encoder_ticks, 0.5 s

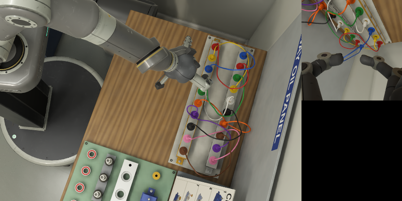R joints 10 27 10 123 145 11 79, 674 28 202, 62 14 -77, -53 80 -29, 34, tips 0 -29 158, 30 124 157, 0 28 160, -30 123 159. Torso joints 870. Base. Camera 543 -364 1408, -2 23 -97, 99 10 0
2160,2358,2159,3446,3697,2174,2946,34,0,-29,158,30,124,157,0,28,160,-30,123,159,870,0,0,2048

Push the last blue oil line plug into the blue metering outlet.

1863,2281,1907,3568,3791,2201,3185,34,0,-30,158,30,124,156,0,28,160,-30,126,156,871,0,0,2048
